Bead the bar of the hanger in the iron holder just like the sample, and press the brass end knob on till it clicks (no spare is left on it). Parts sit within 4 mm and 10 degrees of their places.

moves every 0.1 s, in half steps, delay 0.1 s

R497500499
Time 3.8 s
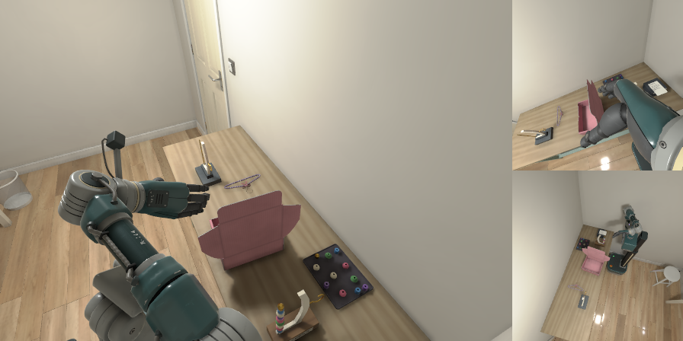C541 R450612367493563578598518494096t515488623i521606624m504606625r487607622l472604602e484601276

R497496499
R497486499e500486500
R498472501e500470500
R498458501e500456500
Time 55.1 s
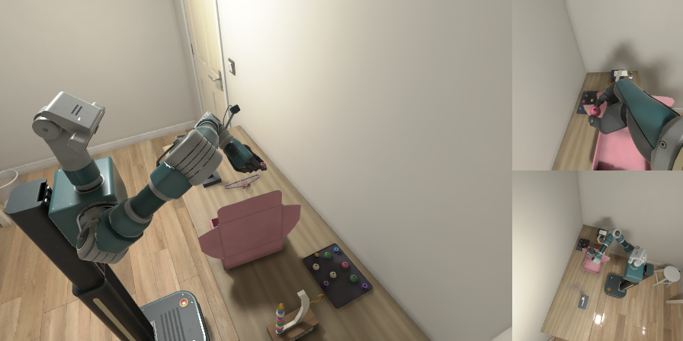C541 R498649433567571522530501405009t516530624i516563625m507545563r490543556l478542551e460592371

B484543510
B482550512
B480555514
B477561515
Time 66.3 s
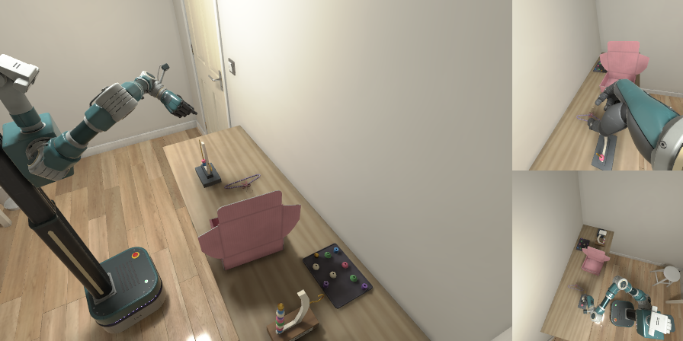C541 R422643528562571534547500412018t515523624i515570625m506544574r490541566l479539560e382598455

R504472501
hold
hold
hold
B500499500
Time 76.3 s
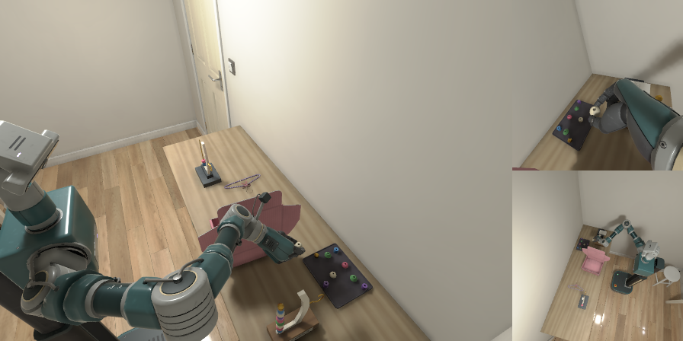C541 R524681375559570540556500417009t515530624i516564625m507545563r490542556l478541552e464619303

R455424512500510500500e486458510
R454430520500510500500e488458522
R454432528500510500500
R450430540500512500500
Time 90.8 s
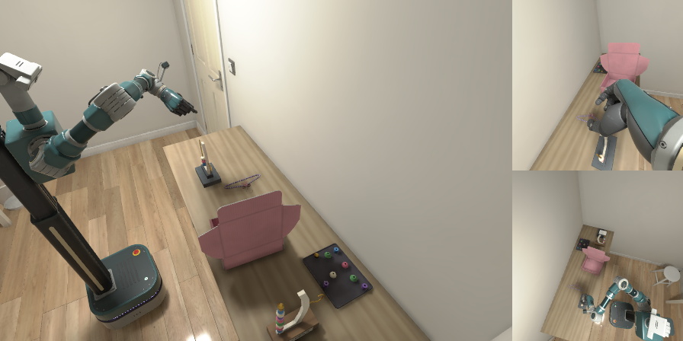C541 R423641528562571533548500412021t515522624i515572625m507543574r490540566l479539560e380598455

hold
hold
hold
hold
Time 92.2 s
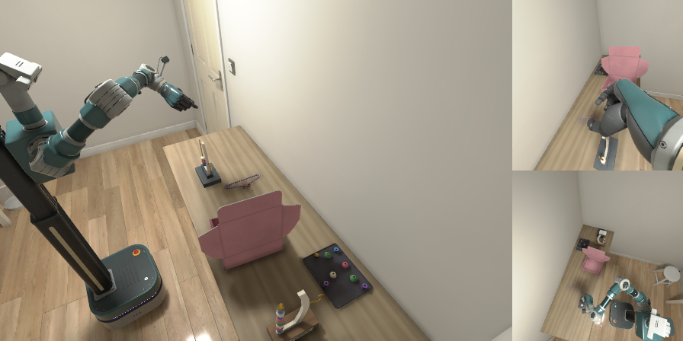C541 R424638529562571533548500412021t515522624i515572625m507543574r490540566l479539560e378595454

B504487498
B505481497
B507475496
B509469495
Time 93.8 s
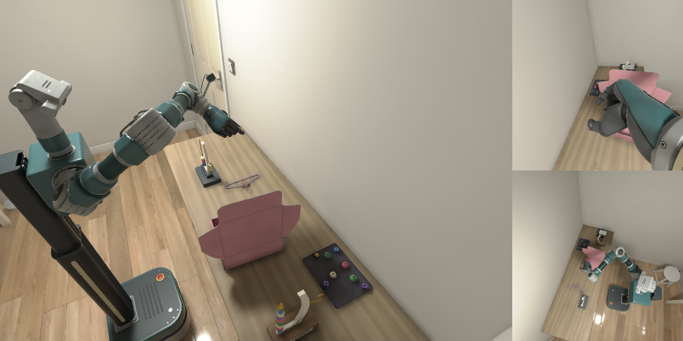C541 R480638471565571529541500409021t515522624i515572625m507543574r490540566l479539560e427595403

B518439490
B517441490
B516443490
B516446491
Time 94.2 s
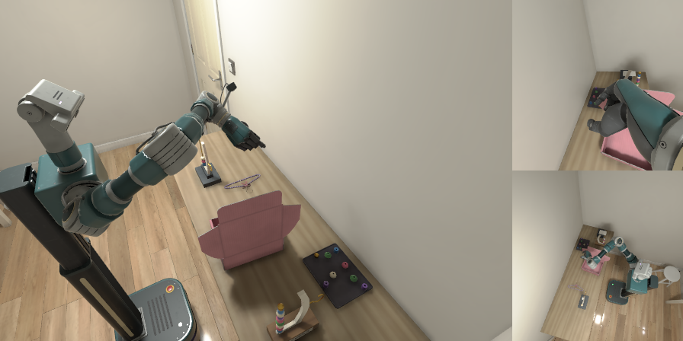C541 R501638447565571527538500408021t515522624i515572625m507543574r490540566l479539560e448595378

B515449492
B514453493
B512458493
B511463494
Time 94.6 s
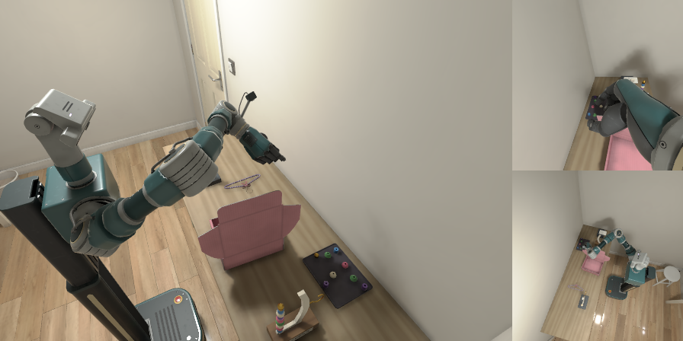C541 R515638431566571525536500407021t515522624i515572625m507543574r490540566l479539560e459595365

B509469495
B508474496
B506480496
B505485497
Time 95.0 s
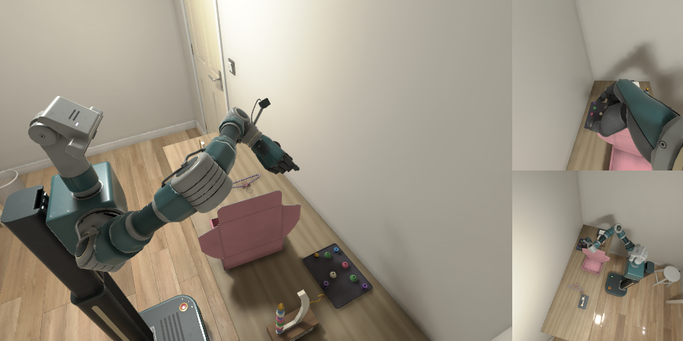C541 R524638418566571524535500406021t515522624i515572625m507543574r490540566l479539560e469595352

B503492498
hold
hold
hold
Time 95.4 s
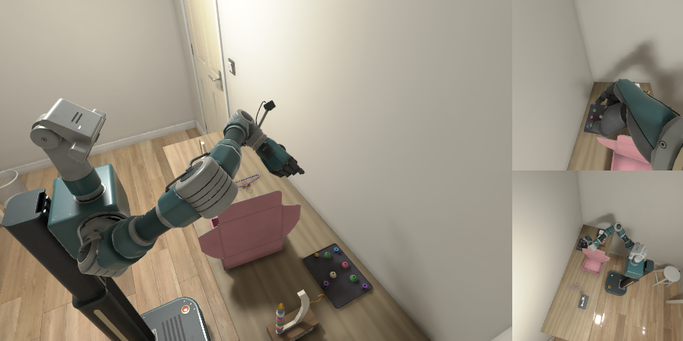C541 R526638416566571524535500406021t515522624i515572625m507543574r490540566l479539560e470595350

hold
hold
hold
hold
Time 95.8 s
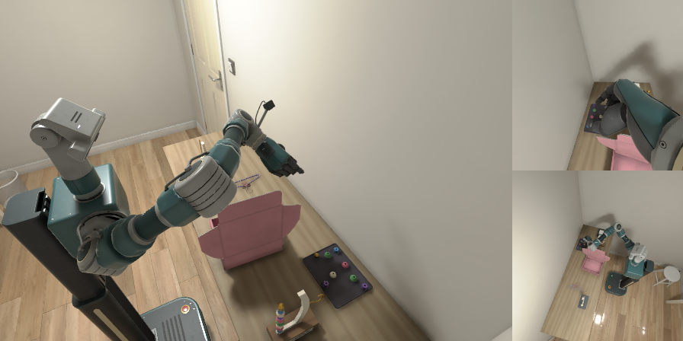C541 R526638416566571524535500406021t515522624i515572625m507543574r490540566l479539560e470595350

hold
R508514477
R521532449
R534550423500502500500
R538556413
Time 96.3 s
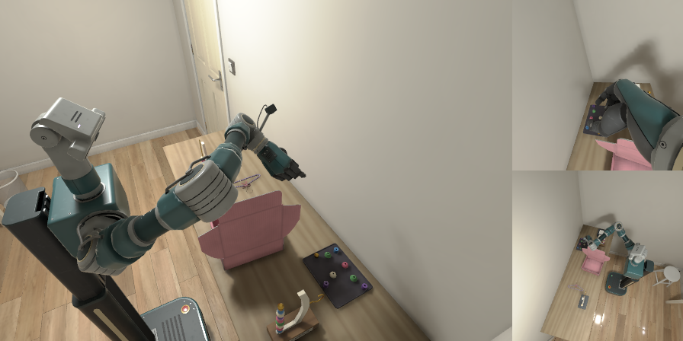C541 R528641412566571524535499406021t515522624i515572625m507543574r490540566l479539560e472596345

R540562414500502500500
R539566416500502500500
R538572421
R540576424500504500500
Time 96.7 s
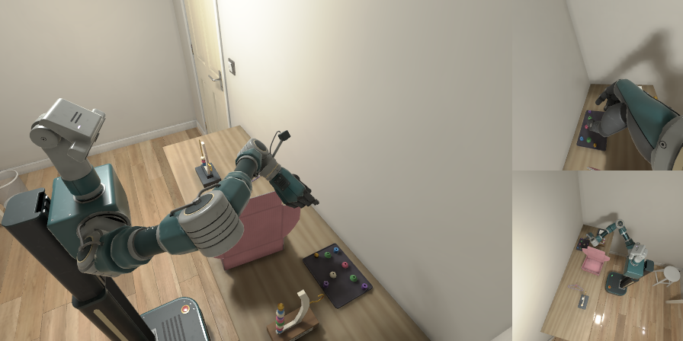C541 R537653395567571523533500406021t515522624i515572625m507543574r490540566l479539560e474603331

R541580430e517562452
R539580438e516564456
R535578449498502500500e516568466
R531570461e512560476
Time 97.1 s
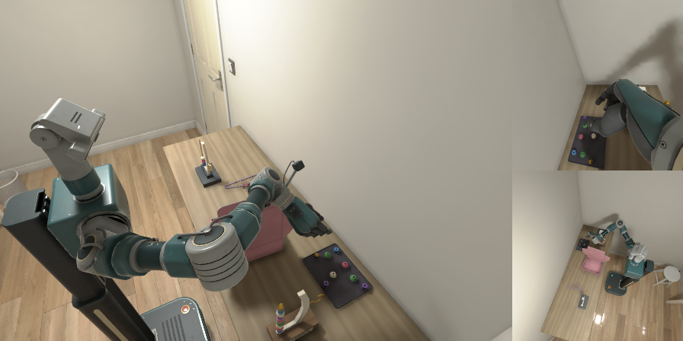C541 R546669380567571522532500405021t515522624i515572625m507543574r490540566l479539560e477614321

R527568472500502498500
R530568479500502498500
R531574487
R531578495500502500500
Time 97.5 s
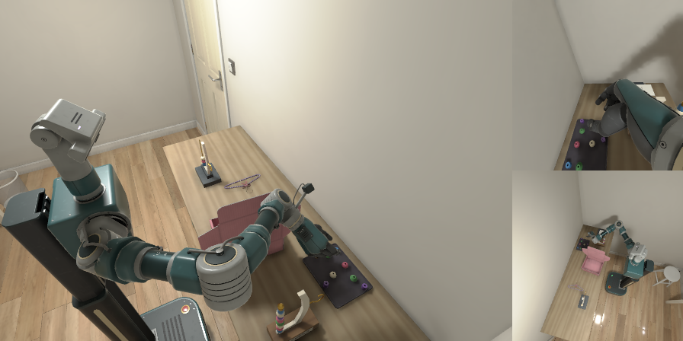C541 R553683374568571521530500405021t515522624i515572625m507543574r490540566l479539560e480624318

R532580504
R533582508500502500500
R536586515
R537592523500502500500
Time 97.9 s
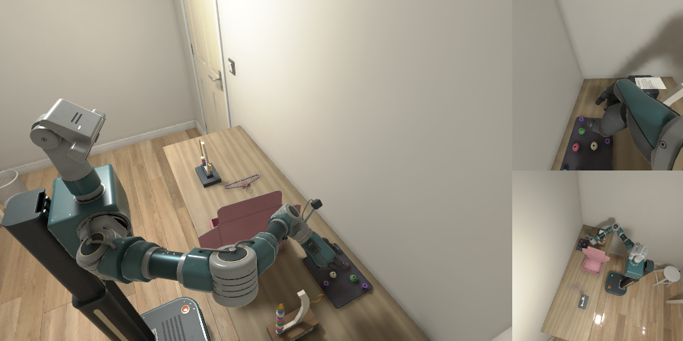C541 R561702374568571520529500404021t515522624i515572625m507543574r490540566l479539560e484635327

R537598529500502498500
R539600531500502498500e512572581
R539598529500502500500
R538592525500502500500
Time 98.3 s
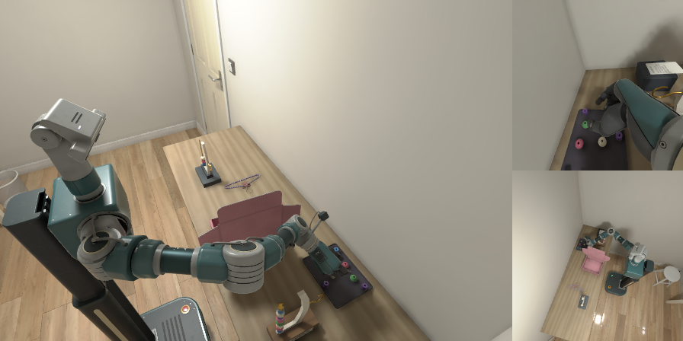C541 R568720379568571520528500404021t515522624i515572625m507543574r490540566l479539560e486645337

R532580516
R523558508
R512530502
hold
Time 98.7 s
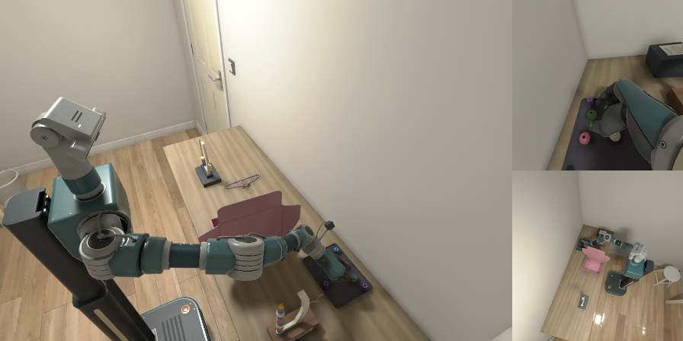C541 R576737382568571519527500404021t515522625i515572625m507543574r490540566l479539560e485661351

hold
hold
hold
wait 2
R500496502
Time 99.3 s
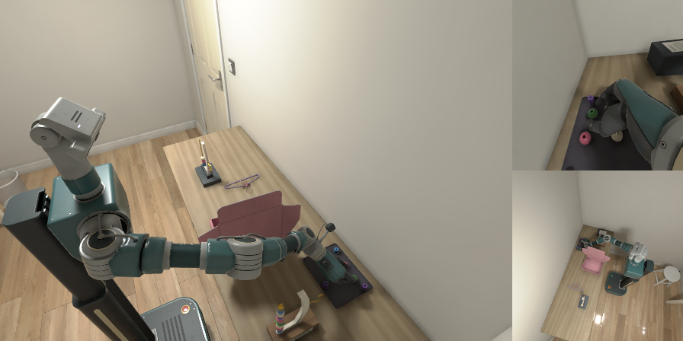C541 R576738382568571519527500404021t515522624i515572625m507543574r490540566l479539560e485661351

hold
hold
hold
R504506499
R513516496
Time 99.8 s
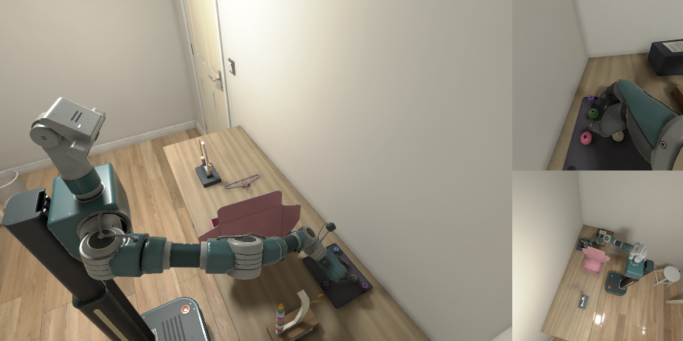C541 R577738383568571519527500404021t515522624i515572625m507543574r490540566l479539560e485661352

R517524495
R515524495
R507524495
R500522498t500503500i500497500
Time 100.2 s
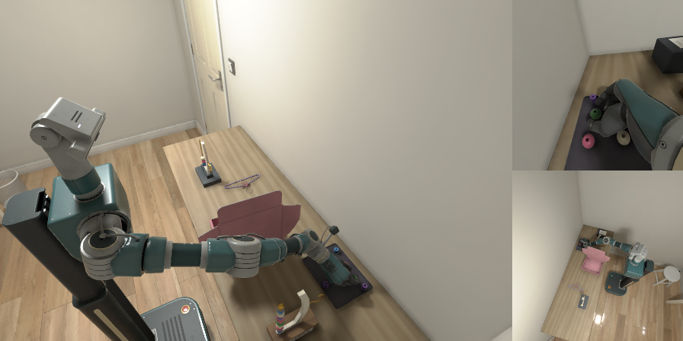C541 R580742382568571519527500404021t515522624i515572625m507543574r490540566l479539560e483667356

R496516499t500506500i500495500
R496508499i500495500
Rt500505500i500495500
Rt500501500i500499500
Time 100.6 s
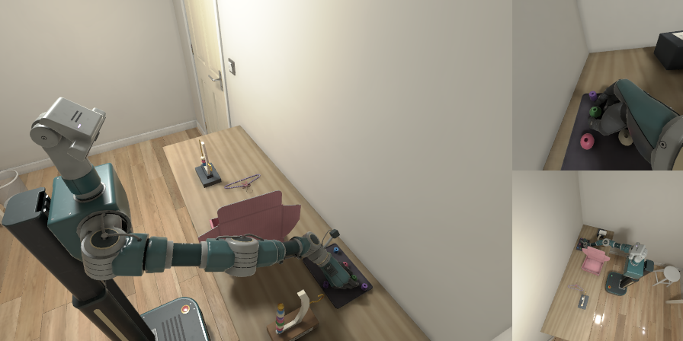C541 R581746381568571519527500404014t515526625i515568625m507543574r490540566l479539560e481671358

R496498501t500505499i501495499m500500499r500500499l500500499
Ri501494498m500500497r500500497l500500497
Rl501500497
R496484499t500506499i500494499m500500497r500500497
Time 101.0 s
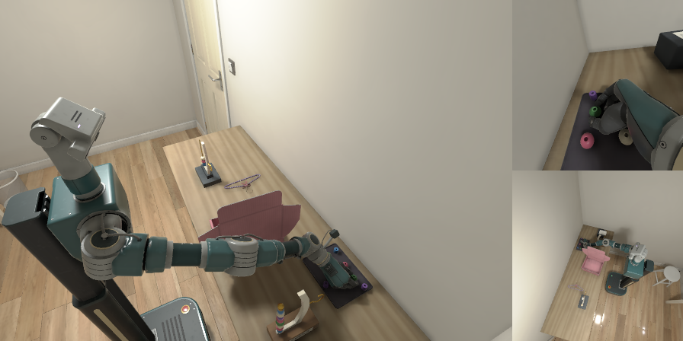C541 R581746382568571519527500404012t515528624i515566625m507543572r490540564l479539558e481671359

R496460499m500500497r500500497l501501497
R494430497m500500497
R486408489i501494499m500500497r500501498
R478392484m500500497r500501498l500501498
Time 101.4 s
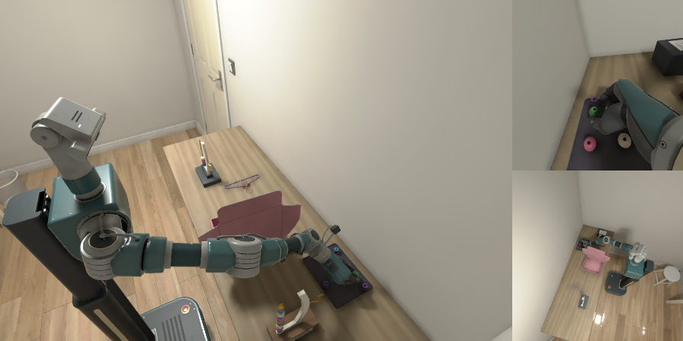C541 R580737381568571519527500404011t515528625i515566626m507544569r490540561l479540555e484665354

R475384481t500508498i501492498
R473384481t501509497i502491497m500500497r500501498l500501498
R471386479t501511497i502490497r499501498
R469394480500498500500t501512497i502489497m500501498r499501498l500501498e494430444
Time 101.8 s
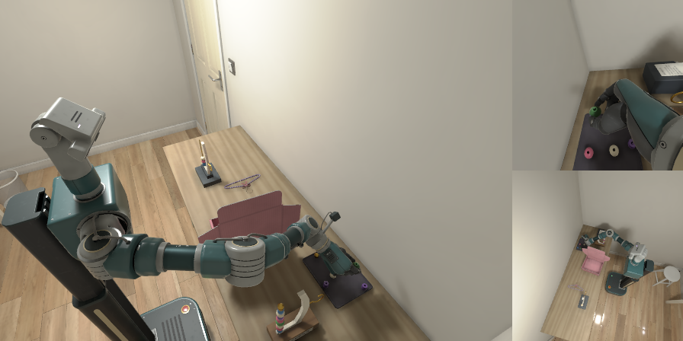C541 R576715377568571519527500404011t515528624i515565625m507544565r491541559l479541553e486647340

R470404487t501513497i501488497m500501498r499501498e488438451
R469414492r500501498l500501499e488448463
R468420498
R465424504r500501499
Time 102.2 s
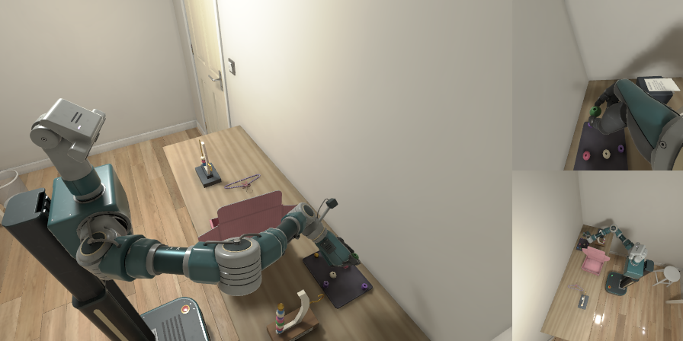C541 R569694374568570520528500404011t515529624i515566625m507545563r490542556l478542551e484631328

R461426511
R458428517
R455430523500498500500
R450434528
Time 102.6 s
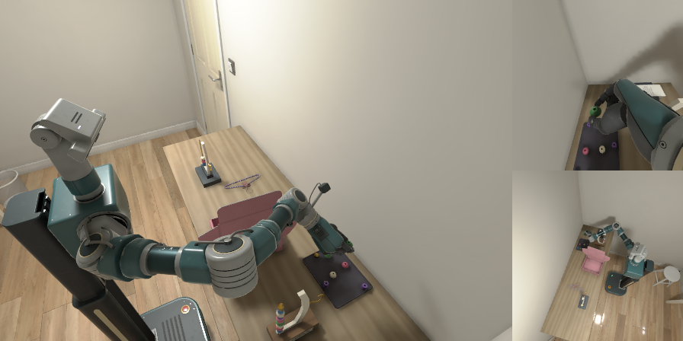C541 R563682376568570520528500404011t515529624i515566625m507545563r490543556l478542551e482626325

R447438533
R444440541
R441442546
R434442553e493464525
